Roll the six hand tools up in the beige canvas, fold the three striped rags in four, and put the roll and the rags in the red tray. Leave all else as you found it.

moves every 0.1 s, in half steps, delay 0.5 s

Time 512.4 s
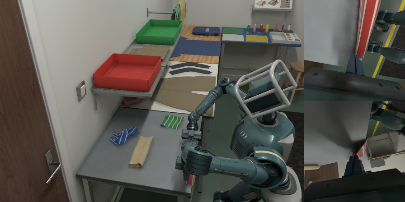C531 R542766555481558421597500477002e607705642 L534767506498600505596503473002e535674438

R456500511502500504500 L457500509
R454500511502500504500 L457500509500498502500
R454500511504502504500 L454500511
R456502511504502504500 L454500511500500502500
R456500511502500504500 L457500509
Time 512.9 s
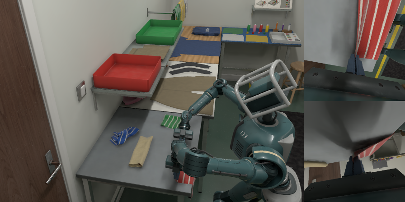C531 R530766558479559422597504477002e600706639 L522767509497600506596504473002e533677439

R454500511502500504500 L455500509
R454500511504502504500 L455500509500500502500
R454500513504502504500 L454498511
R456500511502500504500 L456500511e495506522
R456500511502500504500 L457500509
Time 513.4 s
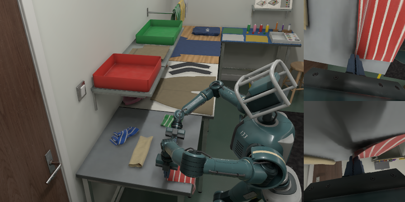C531 R517766561476560423597508477002e593707636 L509767512496600506596505473002e531681443

R454500511504500504500 L455500509500500502500
R454500511504500504500 L455500509
R458500511502502504500 L459500509
R465500510502502504500 L465500508
R473500507502500504500 L473500507
